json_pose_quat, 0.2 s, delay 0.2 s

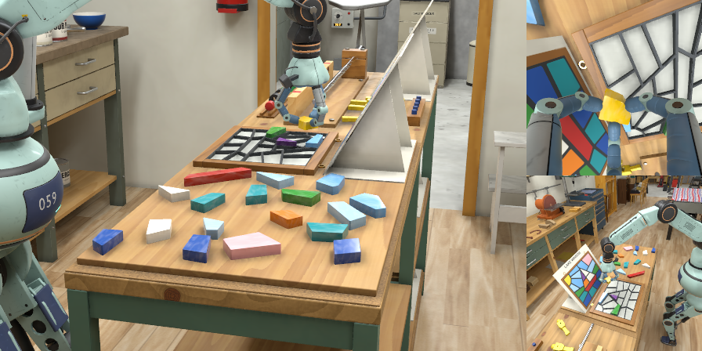R 524 334 95, 2 7 -100, -67 74 3, 32, tips 0 -26 132, 21 12 132, -20 11 132. Base. Camera 855 -1368 519, -23 93 -30, 97 25 0
{"arm": {"position": [0.524, 0.334, 0.095], "rotation": [0.024, -0.358, 0.933, 0.027], "gripper": 0.032, "thumb": [0.000, -0.026, 0.132], "index": [0.021, 0.012, 0.132], "middle": [-0.020, 0.011, 0.132]}, "base": [0.000, 0.000, 0.000]}

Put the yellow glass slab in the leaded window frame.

{"arm": {"position": [0.518, 0.445, 0.073], "rotation": [0.031, -0.540, 0.840, 0.043], "gripper": 0.018, "thumb": [0.000, -0.016, 0.127], "index": [0.008, 0.004, 0.124], "middle": [-0.008, 0.005, 0.125]}}
